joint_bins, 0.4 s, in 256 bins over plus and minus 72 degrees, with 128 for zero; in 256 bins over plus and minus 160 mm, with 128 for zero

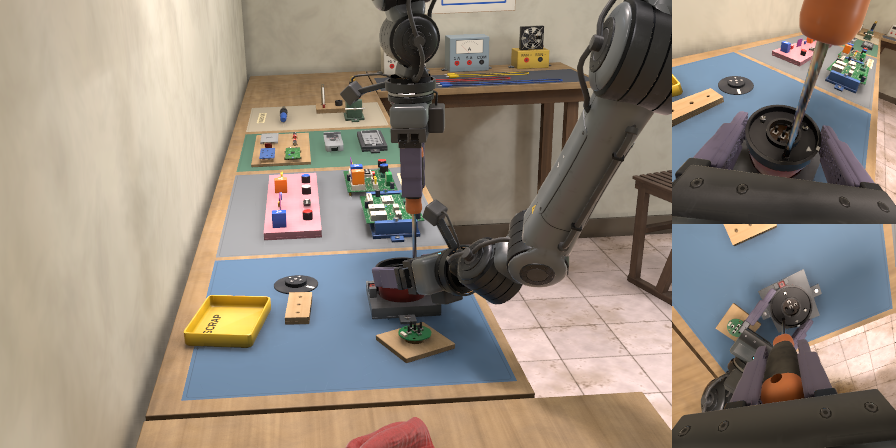R joints 82 -7 -126 91 -56 -7 22, 331 48 200, -2 -1 -100, -25 -97 1, 33. L joints 21 28 -98 62 27 26 -138, 342 30 59, 42 -85 -32, -89 -45 0, 81. Torso joints 669. Base. Camera 506 1176 544, -5 -94 -33, -100 7 -4

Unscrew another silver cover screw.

126 128 131 127 123 125 36 53 128 128 128 128 128 128 128 195 128 128 128 128
